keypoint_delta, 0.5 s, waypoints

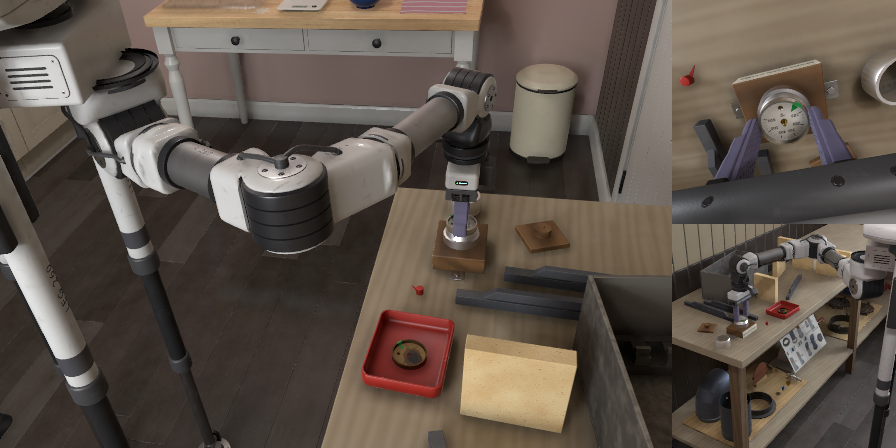R 162 616 827, 1 100 0, 24 -1 97, 49. Base. Camera 1489, -4 59 80, 100 7 0

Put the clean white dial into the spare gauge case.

R500502500496500485504500515 B500500500
